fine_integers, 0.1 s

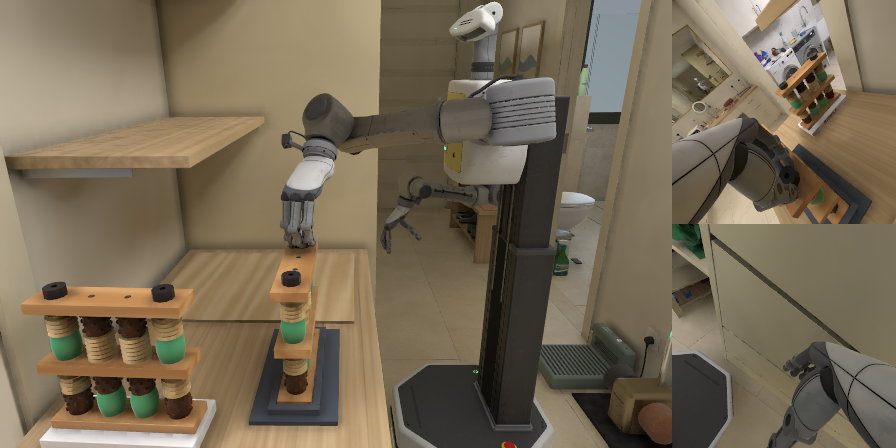R 223 -246 792, -38 0 -93, 93 2 -38, 104, tips 9 -10 133, 25 112 135, 7 113 135, -11 113 131. L 527 575 1118, -1 0 -100, -31 -95 0, 23, tips 15 -30 135, 26 -69 136, 7 -69 136, -11 -66 131. Base. Camera 447 1360 1400, 2 -95 -31, -100 -2 -1
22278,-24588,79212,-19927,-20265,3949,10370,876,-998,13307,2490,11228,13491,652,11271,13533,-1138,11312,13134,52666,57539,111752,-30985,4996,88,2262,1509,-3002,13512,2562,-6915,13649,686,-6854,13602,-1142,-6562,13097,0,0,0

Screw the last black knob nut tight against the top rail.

22239,-24582,79226,-19937,-20273,3954,10370,877,-993,13309,2491,11221,13493,655,11266,13535,-1140,11305,13136,52523,57426,111628,-29134,11865,1,667,1709,-4702,13013,2362,-6115,13349,586,-6654,13402,-1143,-6447,13089,-7,3,-6
